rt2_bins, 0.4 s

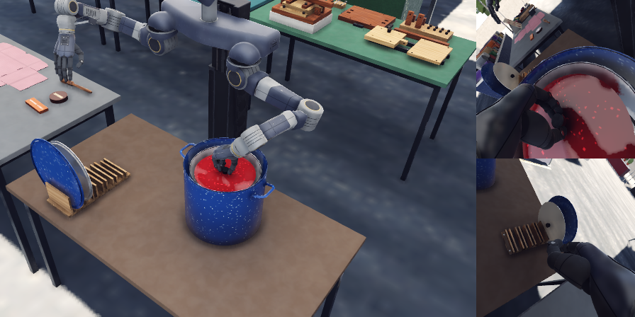R 401 -402 401, -11 -8 -99, 81 56 -14, 19, tips 51 87 76, 21 120 117, 4 123 122, -13 124 115, -30 109 99. L 364 350 249, 2 -1 -100, 1 100 -1, 21, tips 16 -30 125, 24 -66 125, 6 -65 125, -10 -43 56, -22 -42 51. Base. Camera 1377 1083 1345, -64 -43 -64, -59 81 5

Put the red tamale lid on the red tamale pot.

0 128 128 128 128 128 128 204 128 128 128 128 128 128 128 128 128 128 128 128 128 128 128 128 128 135 128 128 128 152 127 137 128 128 121 128 128 120 128 128 128 131 127 128 129 128 128 128
